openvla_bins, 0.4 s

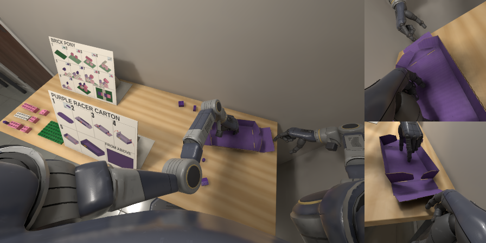R 512 120 719, -23 68 70, -64 -64 41, 48, tips 15 4 125, 15 90 125, 6 43 74, -10 40 66, -22 39 59. L 237 62 758, 1 51 86, -100 1 1, 49, tips 16 -3 124, 16 -89 126, 6 -44 73, -10 -41 65, -22 -39 59. Base. Camera 1478, 0 -52 -86

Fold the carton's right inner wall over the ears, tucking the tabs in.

120 129 131 128 128 128 126 128 128 128 128 128 128 128 128 128 128 128 128 128 128 128 128 128 128 128 128 128 136 128 128 128 128 128 128 128 128 128 128 128 128 128 128 128 128 128 128
